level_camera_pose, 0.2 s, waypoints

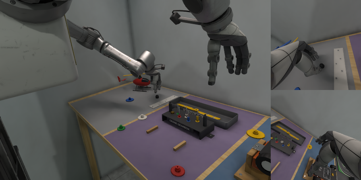R 227 151 464, 0 100 0, 83 0 56, 104, tips 9 -10 133, 25 112 135, 7 113 135, -11 113 131. L 88 364 978, 0 100 0, -34 0 -94, 31, tips 15 -27 134, 25 -74 136, 7 -75 135, -11 -43 71. Base. Camera 424, -4 34 94, 99 12 0
R557538366500600500583500556104t500500500i500500500m500500500r500500500 L522591495500600500466500406031t500500500i500500500m500500500r500500500 B500500500

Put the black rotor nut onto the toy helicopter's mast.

L522595495500600500466500406029t500498500i500502500m500501500
